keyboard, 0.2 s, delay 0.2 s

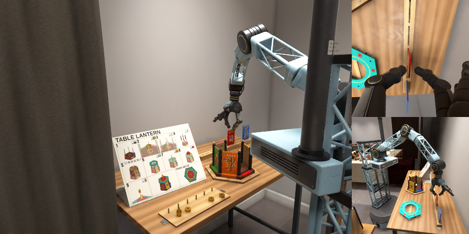R 365 416 1603, -6 100 7, -64 -9 76, 20, tips 0 -23 176, 30 124 157, 0 21 178, -30 124 157. Base. Camera 1377, 0 21 98, 100 2 0

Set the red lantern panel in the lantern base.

> f13 x5 thumb 0 3 0 middle 0 -4 0
